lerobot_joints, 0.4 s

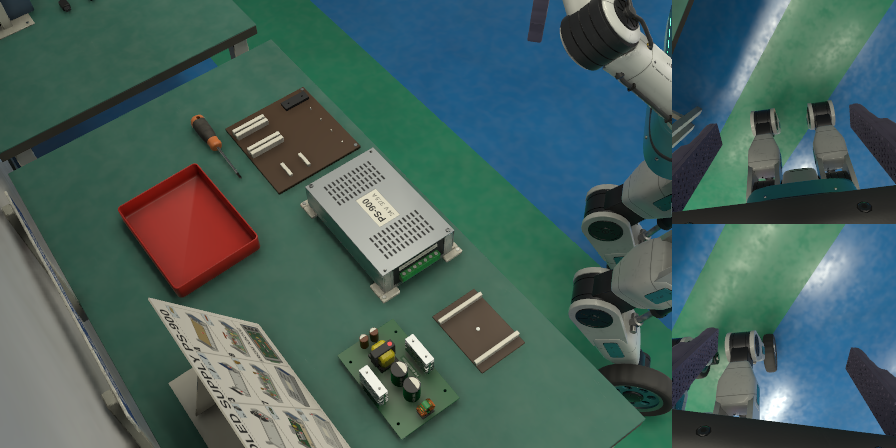R joints 97 75 -74 129 -73 107 -109, 320 -307 181, 0 0 -100, -24 -97 0, 128. L joints 132 11 -94 85 -50 98 -105, 373 1 330, 0 0 -100, 0 -100 0, 128. Torso joints 306. Base. Camera 330 1158 1267, 23 -53 -81, -95 -29 -8
{"right_j1.pos": 97.2, "right_j2.pos": 75.1, "right_j3.pos": -73.6, "right_j4.pos": 129.1, "right_j5.pos": -73.3, "right_j6.pos": 106.6, "right_j7.pos": -109.3, "right_grip.pos": 100, "left_j1.pos": 131.6, "left_j2.pos": 11.2, "left_j3.pos": -93.8, "left_j4.pos": 84.7, "left_j5.pos": -49.8, "left_j6.pos": 98.0, "left_j7.pos": -105.0, "left_grip.pos": 100, "t1.pos": 305.7, "forward.pos": 0.0, "left.pos": 0.0, "turn_left.pos": 0.0}

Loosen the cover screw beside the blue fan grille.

{"right_j1.pos": 97.0, "right_j2.pos": 74.6, "right_j3.pos": -73.8, "right_j4.pos": 128.5, "right_j5.pos": -73.6, "right_j6.pos": 106.6, "right_j7.pos": -109.3, "right_grip.pos": 100, "left_j1.pos": 131.4, "left_j2.pos": 11.2, "left_j3.pos": -93.9, "left_j4.pos": 84.5, "left_j5.pos": -49.9, "left_j6.pos": 98.0, "left_j7.pos": -105.3, "left_grip.pos": 100, "t1.pos": 305.7, "forward.pos": 19.8, "left.pos": 0.0, "turn_left.pos": -0.3}
